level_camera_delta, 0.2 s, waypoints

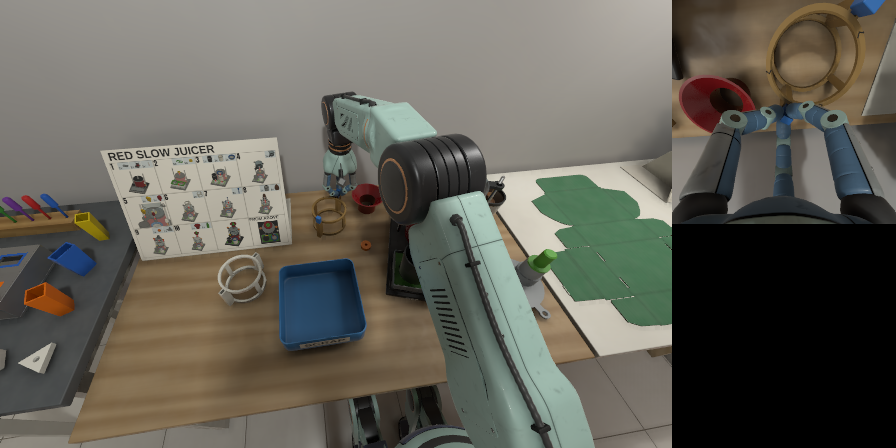R 10 553 577, 0 100 1, -89 0 47, 6, tips 0 -9 145, 10 6 145, -11 6 145. Base. Head -8 51. Camera 644, 0 78 63, 100 0 0

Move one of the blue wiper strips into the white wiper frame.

R500499500500500500494t500505497i490497495m510497495 B500500500 E501500
